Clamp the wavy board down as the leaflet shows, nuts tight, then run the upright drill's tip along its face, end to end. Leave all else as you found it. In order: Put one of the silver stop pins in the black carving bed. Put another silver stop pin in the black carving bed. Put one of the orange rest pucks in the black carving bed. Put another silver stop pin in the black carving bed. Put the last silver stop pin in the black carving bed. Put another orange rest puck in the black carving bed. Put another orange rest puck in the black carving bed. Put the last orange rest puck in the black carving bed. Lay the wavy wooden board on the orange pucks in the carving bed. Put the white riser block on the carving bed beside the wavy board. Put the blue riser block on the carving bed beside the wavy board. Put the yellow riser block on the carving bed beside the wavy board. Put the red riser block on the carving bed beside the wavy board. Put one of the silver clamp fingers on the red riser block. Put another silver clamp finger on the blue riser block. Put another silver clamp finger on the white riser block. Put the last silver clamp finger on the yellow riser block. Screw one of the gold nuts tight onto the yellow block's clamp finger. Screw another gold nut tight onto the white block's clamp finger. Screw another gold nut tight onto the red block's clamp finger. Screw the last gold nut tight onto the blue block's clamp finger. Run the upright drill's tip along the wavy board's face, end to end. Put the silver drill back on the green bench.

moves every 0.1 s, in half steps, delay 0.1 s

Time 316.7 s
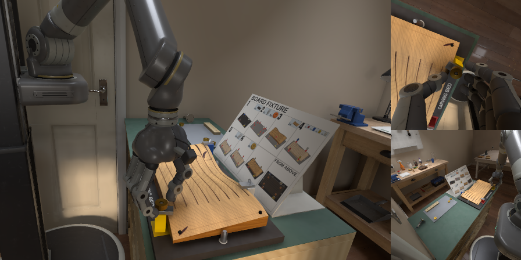C518 R486576364500600500420500440038t500469675i530528678m500530678r470521677e443448430

Rr500503501
Rr500502500
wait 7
R500470502
R499444506500498500500
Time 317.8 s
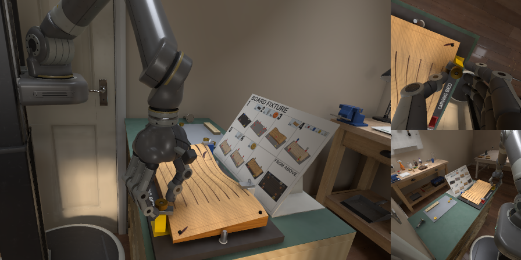C518 R486576364500600500420500440035t500470676i530528678m500528678r470527678e443448430

R499448527500484500500
R501470553500466500500
R502488577500450500500
R501496592500442500500e472460530
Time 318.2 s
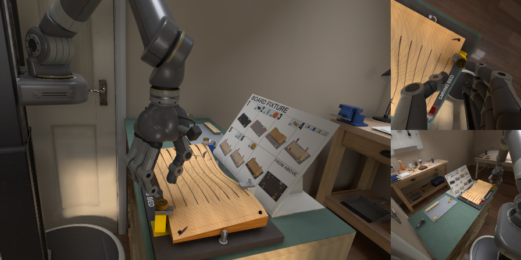C518 R486567370501600500428500430034t500470676i530528678m500528678r470527678e439440435

R500498598500438500500e472464530
R500500598500438502500e474468532
R502500598500438502500
R502500598500438502500
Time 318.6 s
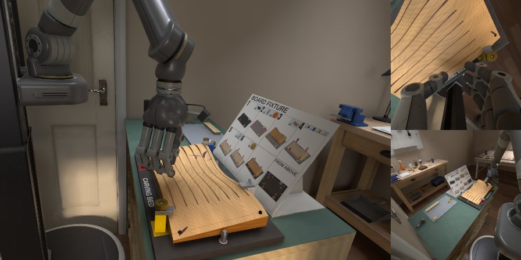C518 R486566390501600500467500405034t500470676i530528678m500528678r470527678e433432442

R502500598500438500500
R502500598502438500500
R502498596502438502500
R502500596500440502500
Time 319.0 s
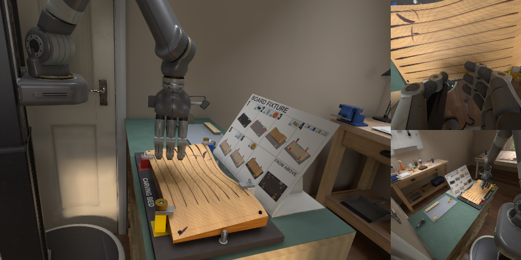C518 R487566412501600500515500401034t500470676i530528678m500528678r470527678e428426449

R502500598500440500500
R500500598500438500500
R500500598502438500500
R502500598502438502500
